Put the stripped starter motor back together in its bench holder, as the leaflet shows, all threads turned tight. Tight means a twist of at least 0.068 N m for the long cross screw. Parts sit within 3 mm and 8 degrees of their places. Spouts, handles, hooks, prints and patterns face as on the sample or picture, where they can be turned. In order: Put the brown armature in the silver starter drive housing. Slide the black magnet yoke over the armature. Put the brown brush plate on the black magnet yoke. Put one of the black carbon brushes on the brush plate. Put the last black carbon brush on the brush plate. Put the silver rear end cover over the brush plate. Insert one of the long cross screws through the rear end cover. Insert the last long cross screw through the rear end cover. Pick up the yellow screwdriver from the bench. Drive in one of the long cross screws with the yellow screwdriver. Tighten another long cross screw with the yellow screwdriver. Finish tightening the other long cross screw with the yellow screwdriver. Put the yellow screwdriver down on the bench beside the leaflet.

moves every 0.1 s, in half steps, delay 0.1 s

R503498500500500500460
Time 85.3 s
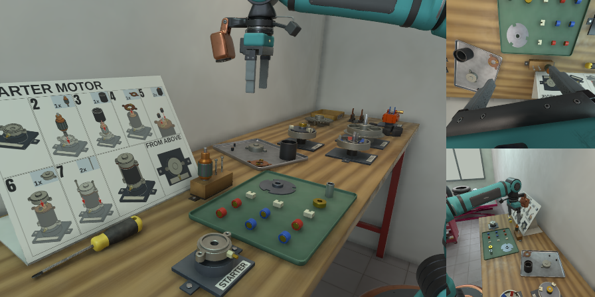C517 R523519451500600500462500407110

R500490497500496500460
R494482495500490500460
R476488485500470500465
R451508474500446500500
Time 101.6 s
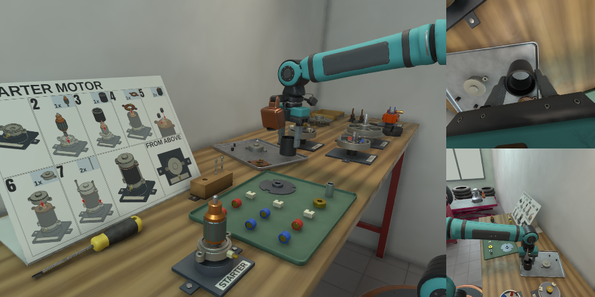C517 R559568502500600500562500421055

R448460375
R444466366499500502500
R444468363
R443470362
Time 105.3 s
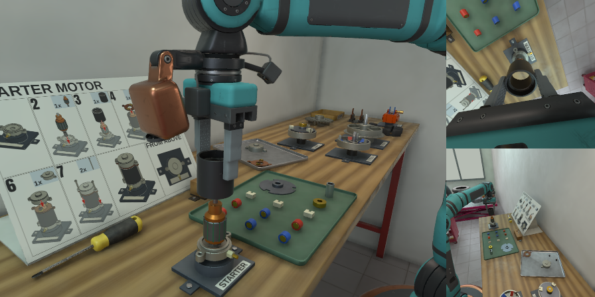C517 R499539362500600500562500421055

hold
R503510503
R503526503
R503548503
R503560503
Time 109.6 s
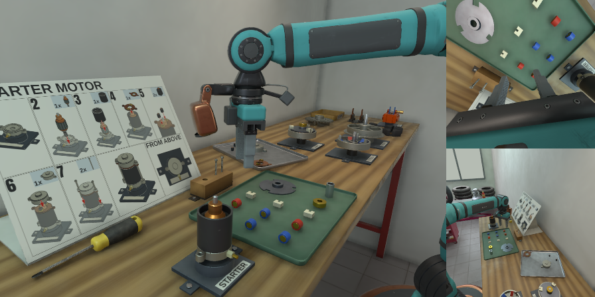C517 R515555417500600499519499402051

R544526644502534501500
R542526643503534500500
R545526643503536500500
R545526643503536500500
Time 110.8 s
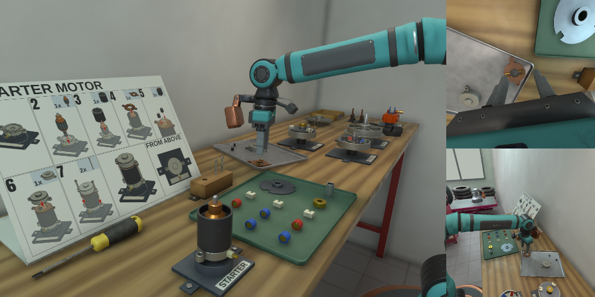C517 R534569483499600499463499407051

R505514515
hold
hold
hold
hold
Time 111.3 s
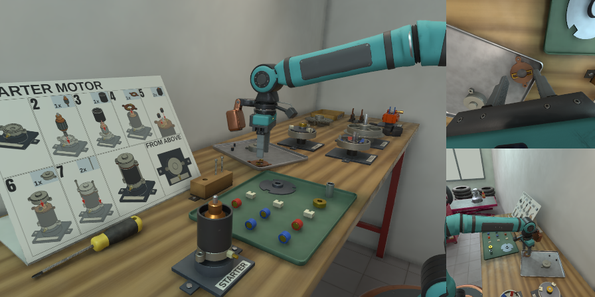C517 R535572486500600500461500408051

hold
R501498498
R500498497
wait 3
R501514498
R501528498
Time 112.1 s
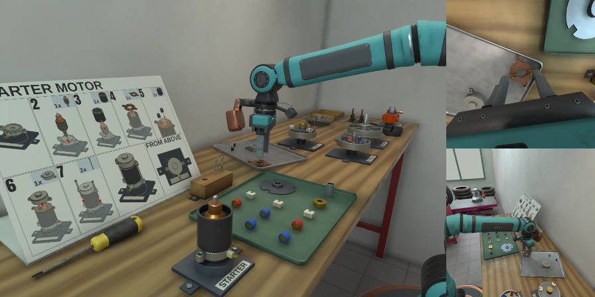C517 R535572486500600500461500408051

R501536498
R503532497
R503522497
hold
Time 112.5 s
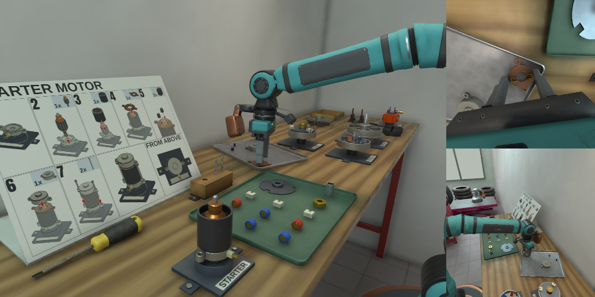C517 R535577486500600500461500408051

hold
hold
hold
R503498500500500500497
hold
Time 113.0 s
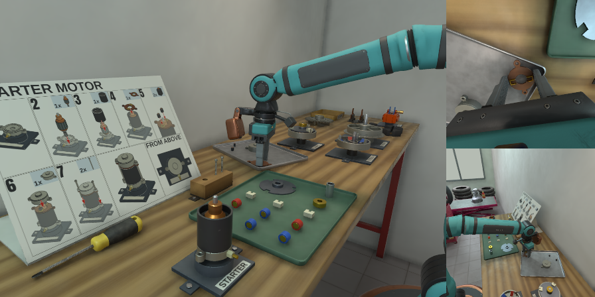C517 R535579486500600500461500408051

R501498498500500500497
hold
R501496498500500500497
hold
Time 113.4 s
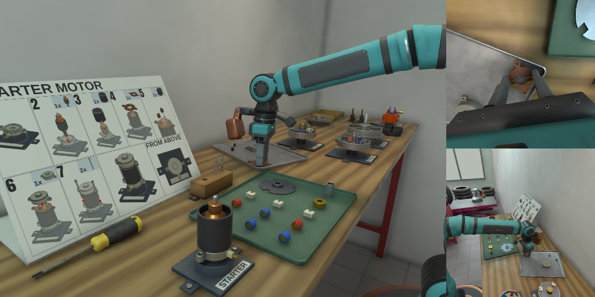C517 R535579486500600500461500408046

hold
hold
R501482498
R498464493500498500500
R492446467500490500500
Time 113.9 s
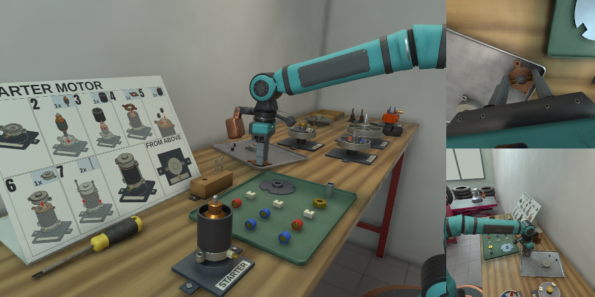C517 R535578486500600500461500408046

R482436436500480500500
R473442400500470500500
R466450380500464500500
R463460366500460500500
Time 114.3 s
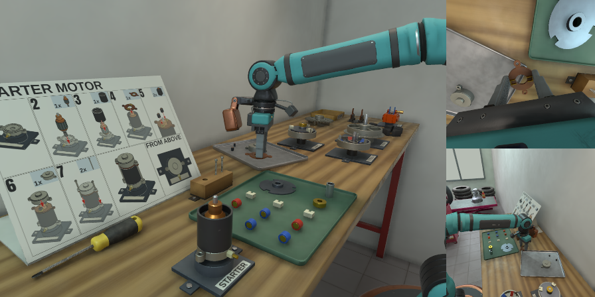C517 R532569475500600500472500404046

R461462362500458500500
R462464361500458500500
R462466361497458500500
R462466361497458500500
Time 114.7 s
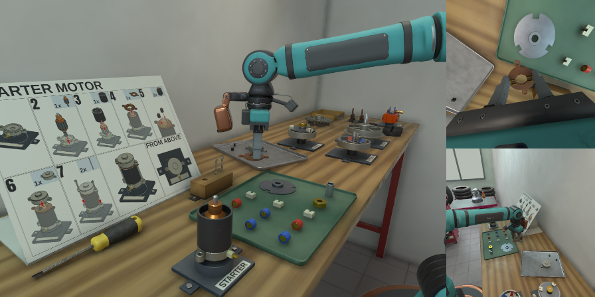C517 R525563453500600501495501400046

R461466359497456500500
R461466359499456502500
R461466359499456502500
R462466361497458500500
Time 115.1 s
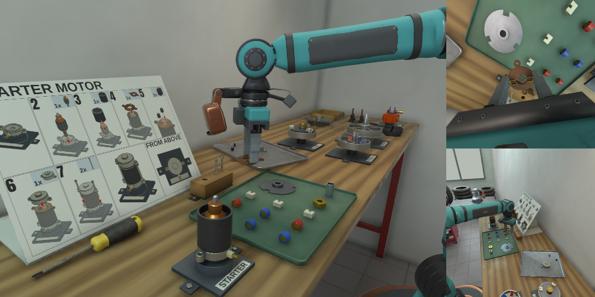C517 R519557431500600501519501402046

R462466361498458499500
R462464361498458499500
R462466361499458502500
R461466359499458502500
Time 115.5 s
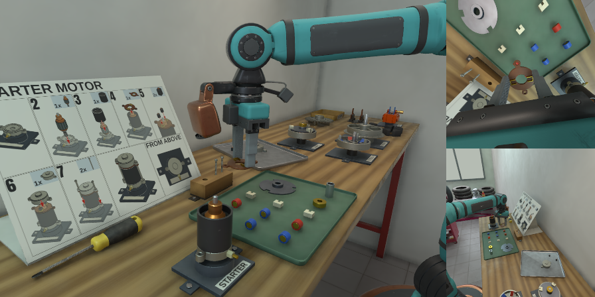C517 R512552408500600501542501409046

R461466359497458500500
R462466361498458499500
R462466361498458499500
R462470364499458502500
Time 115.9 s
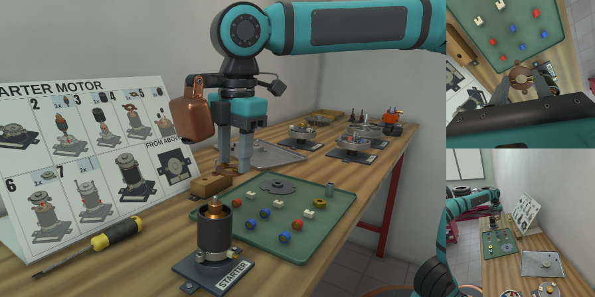C517 R506547386500600501562500422046

R466476372497460500500
R473494400497468500500
R483506432497478500500
R491512465
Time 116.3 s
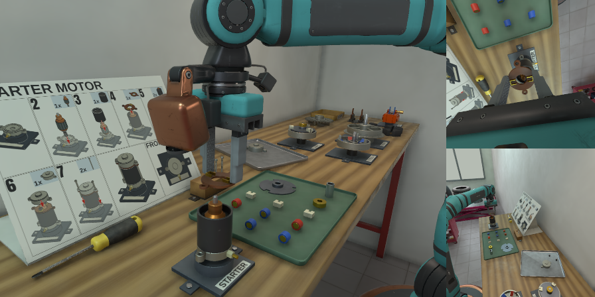C517 R500544366500600500577500437046

hold
hold
R501498498
hold
hold
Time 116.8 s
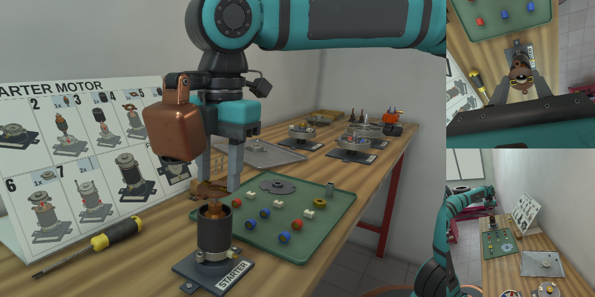C517 R499545363500600500579500439046

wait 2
R503498503
R505498504
hold
R503496503
hold
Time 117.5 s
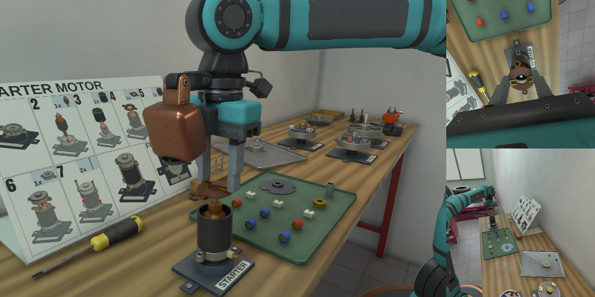C517 R500545363500600500579500439046

hold
R503506503
R503516503
R503524503499500502500
R502526501
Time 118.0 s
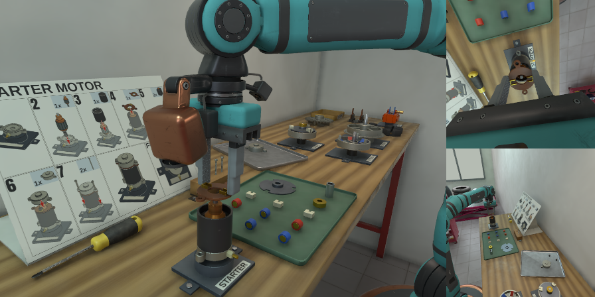C517 R500547364500600500579500439046

R503524500
R503522500
R504518501
R503516503
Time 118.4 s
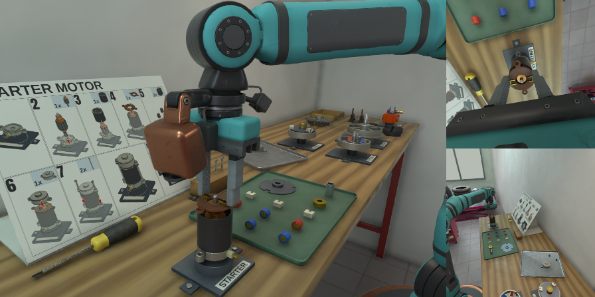C517 R500552363500600499579500439046

R503512503
R502510501
hold
hold
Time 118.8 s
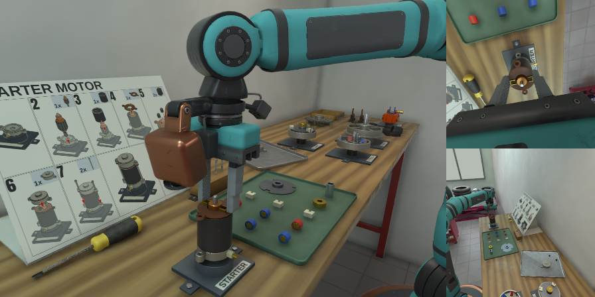C517 R500554364500600499579500439046

hold
R502498501500500500509
hold
hold
hold
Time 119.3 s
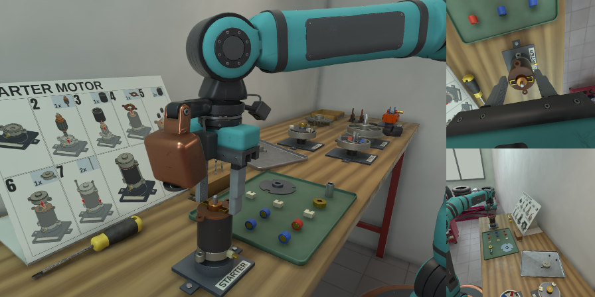C517 R499554364500600499579500439055

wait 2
R504480501
R505464504
R505448518
R507446541
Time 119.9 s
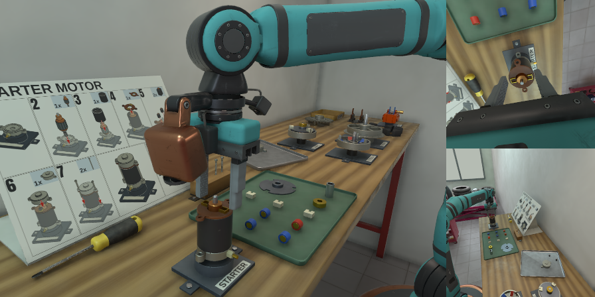C517 R500551364500600499579500439055

R509462577
R510482610
R515502632500498500500
R514514642500498500460
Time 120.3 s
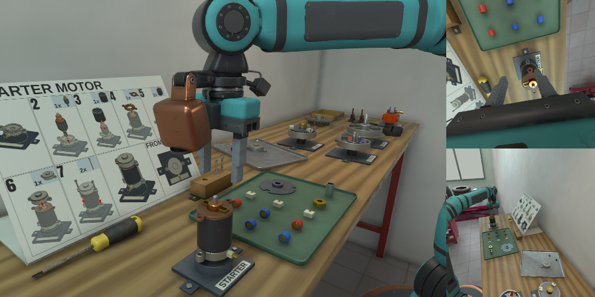C517 R501546376500600499579500439055

R515518644
R514518645
R514520645
R514520645
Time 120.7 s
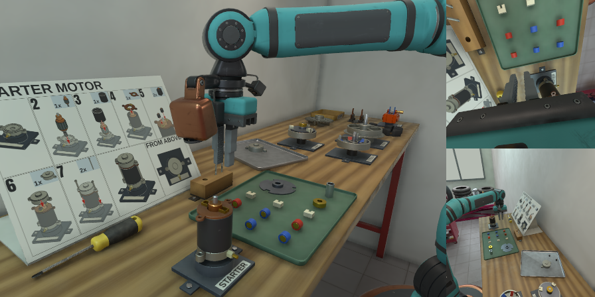C517 R502549399500600498580499440015

R517520645503498500500
R516520646
R516520646
R514520645
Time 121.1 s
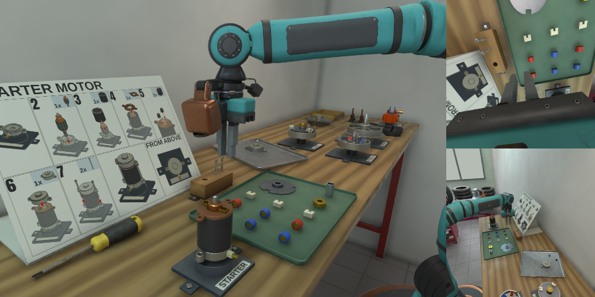C517 R505553423500600499580499440015

R514520645
R514520645
R513520647
R514520645503498500500
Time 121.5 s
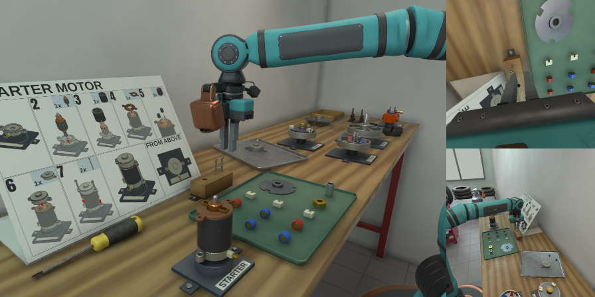C517 R507556446500600499580499440015

R514520645
R514520645
R513520647
R513520647
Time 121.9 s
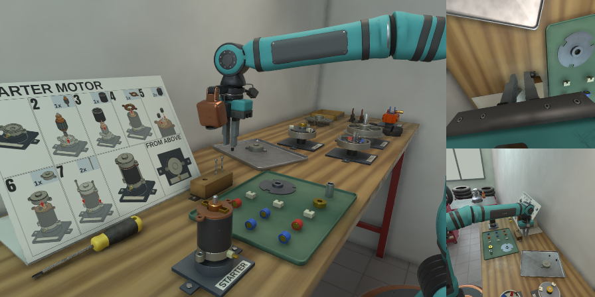C517 R509560470500600499581500441015

R514520645
R514520645
R514520645502498501500
R513522644
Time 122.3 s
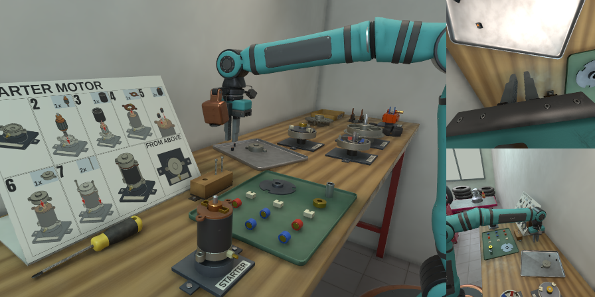C517 R511563494500600499581500441015

R512524638
R513528628
R509532599
R507534565
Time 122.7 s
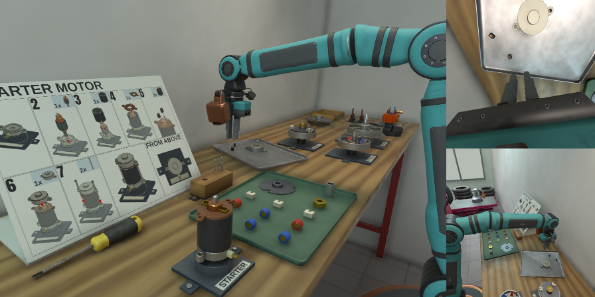C517 R512568516499600499581500442015

R504524532
hold
hold
hold
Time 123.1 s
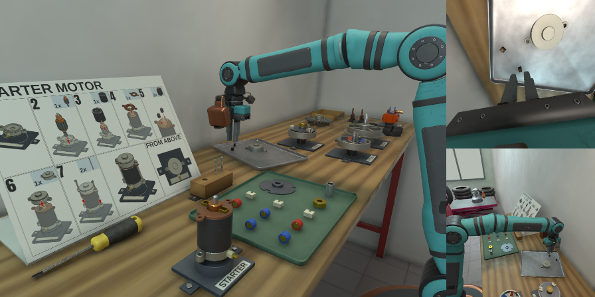C517 R513572522500600499581500442015

hold
hold
hold
R500498494
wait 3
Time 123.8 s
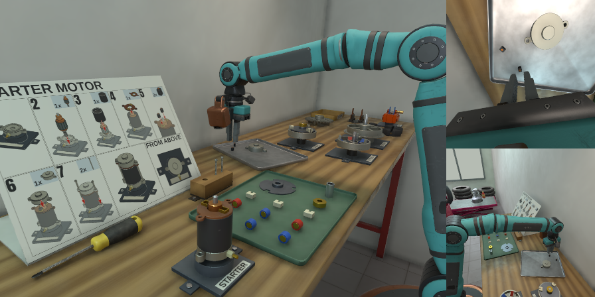C517 R513572522500600500581500442015

hold
R500504497501498498500
R500514497
R500526497501496498500
R501532498
R501530498
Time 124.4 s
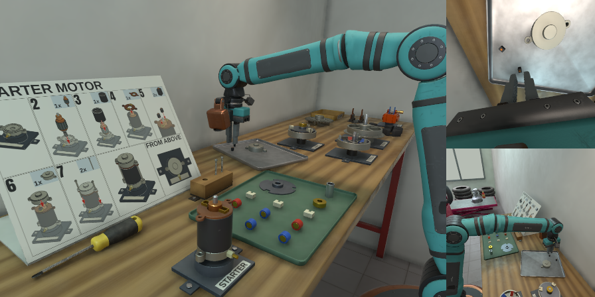C517 R513574522500600500582500443015

R501524498
hold
R501506498
hold
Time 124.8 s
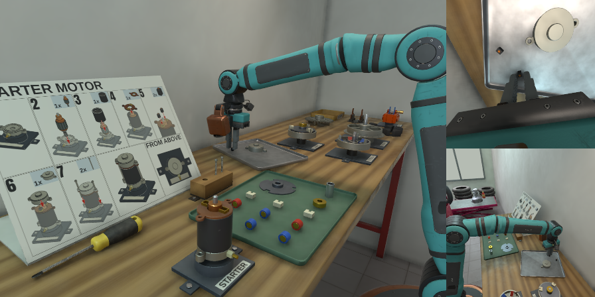C517 R513579522501600500582500443015

hold
hold
R501498498500500500497
hold
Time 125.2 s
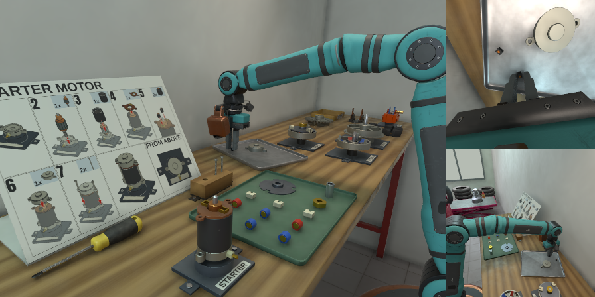C517 R513579522500600500582500443014

R501498498500500500497
hold
R500496497500500500497
hold
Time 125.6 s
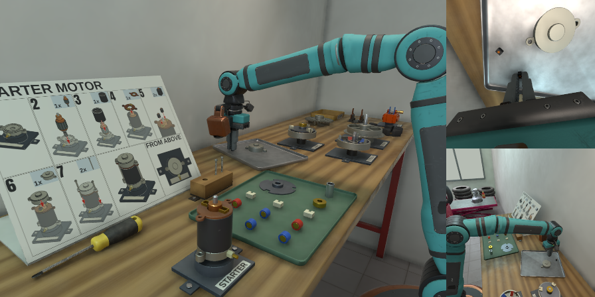C517 R513579522501600500582500443007

R501494498
R503482497
R504466493
R502448470500508503500
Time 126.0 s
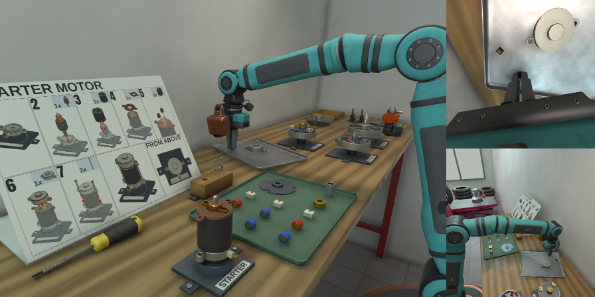C517 R513578522501600500582500443007

R503440439502516501500
R504446405500528500500
R505458379500534500500
R504468365500538500500
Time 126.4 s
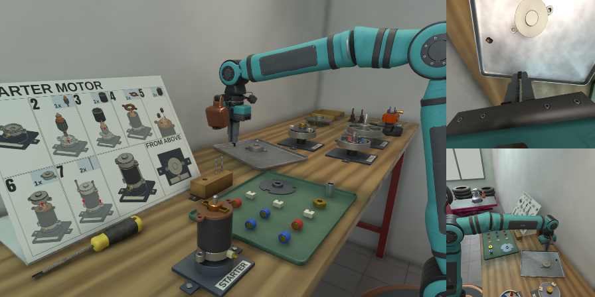C517 R513570512500600500576500435007

R503472359500540500500
R503474357500542500500
R503474357499542502500
R502476358499542502500
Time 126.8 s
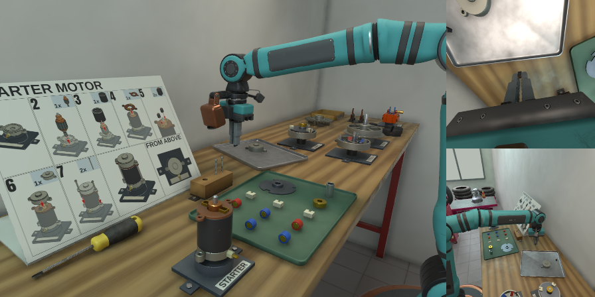C517 R513565489500600501560500420007

R499474358499542502500
R496476359497542500500
R495476357497540500500
R493476359498540499500
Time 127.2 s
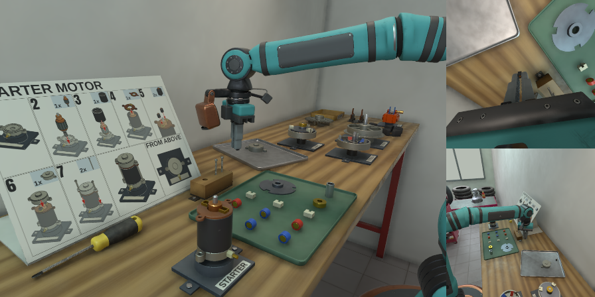C517 R513562466500600501539501408007

R492476357500542500500
R488476359500542500500
R486476358499542502500
R484474361499542502500
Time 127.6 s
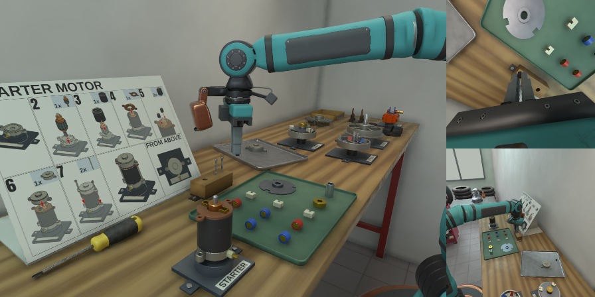C517 R511558443500600501516501401007

R482474359499542502500
R478476361499542502500
R476476360497542500500
R472476362497542500500
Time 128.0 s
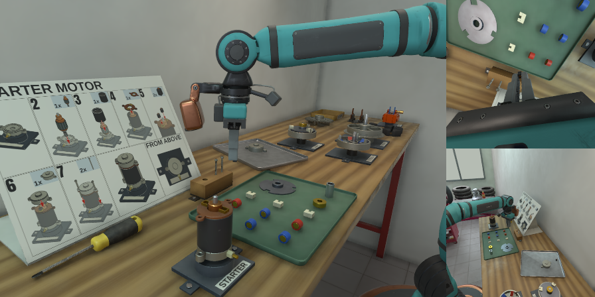C517 R508554420500600501493501400007

R472476362498542499500
R469474362500540500500
R468476363500540500500
R467474365499540502500
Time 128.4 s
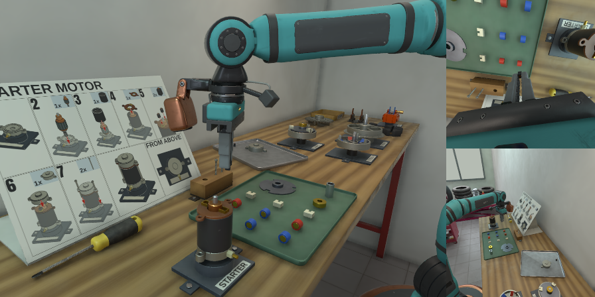C517 R503551398500600501470501405007

R467476365497542500500
R467480368497540500500
R469488377499538502500
R477502405499530502500
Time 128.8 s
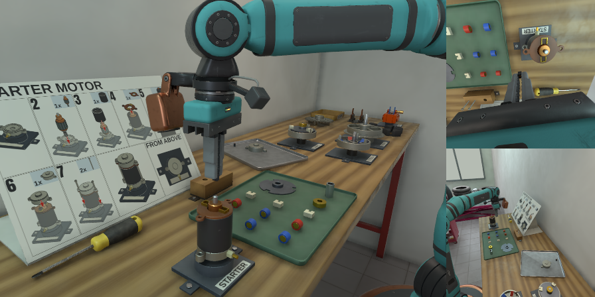C517 R497547376500600501449501414007

R486512437500520500500
R494512468
hold
R501502496497502500500
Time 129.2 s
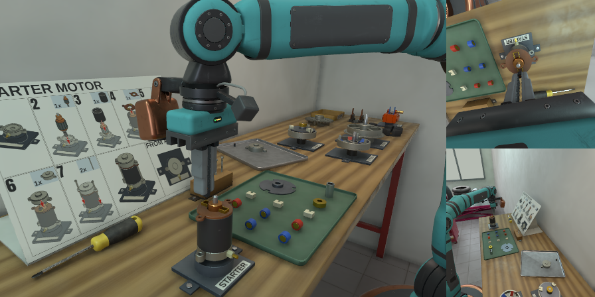C517 R494549365500600501439501421007

hold
R503498500
hold
R504498501
R504502501498498499500
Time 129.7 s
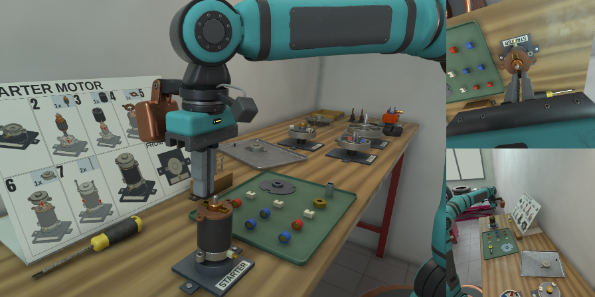C517 R494550365500600500439500421007

R504506501
R503510500497498497500
R503510500
R502508501
